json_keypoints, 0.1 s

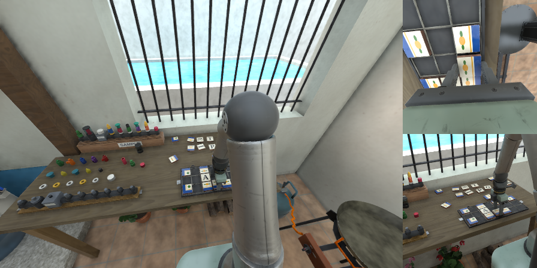R 405 -7 36, 0 0 -100, -100 0 0, 49. Camera 17 138 703, 77 -11 -63, -14 -99 0
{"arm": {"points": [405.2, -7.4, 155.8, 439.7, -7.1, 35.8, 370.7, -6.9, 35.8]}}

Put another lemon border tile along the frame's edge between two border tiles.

{"arm": {"points": [406.1, -7.5, 146.8, 435.2, -7.2, 26.8, 377.1, -7.1, 26.8]}}
